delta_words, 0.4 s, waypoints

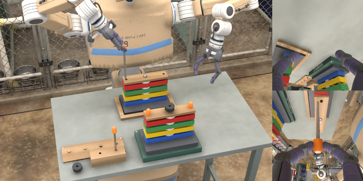R -60 966 1443, 57 82 12, -20 0 98, 12, tips 0 -14 145, 0 15 146. L 301 1174 1508, -27 91 -30, 75 0 -66, 70, tips 0 44 146, 0 -43 147. Base. Camera 2168, -1 64 77, 100 1 0

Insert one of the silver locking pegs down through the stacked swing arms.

R right 3 down 2 away 10 ccw 1 close 12t500526486i500461475 L right 0 close 1t500499501i500500501 B500500500
